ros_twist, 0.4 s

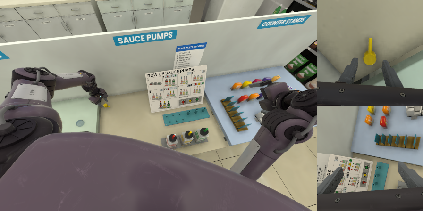R 493 -289 1192, 64 0 -77, -58 -65 -49, 110. L 422 567 826, 0 0 -100, -99 16 0, 48. Base. Camera 118 23 1583, 48 15 -87, 31 -95 0

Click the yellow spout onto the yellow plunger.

right_twist: {linear: {x: 0.001, y: 0.000, z: 0.000}, angular: {x: 0.00, y: 0.00, z: 0.00}}
right_gripper: {position: 0.110}
left_twist: {linear: {x: 0.002, y: -0.004, z: -0.065}, angular: {x: 0.00, y: 0.00, z: 0.00}}
left_gripper: {position: 0.048}
cmd_vel: {linear: {x: 0.000, y: 0.000}, angular: {z: 0.000}}
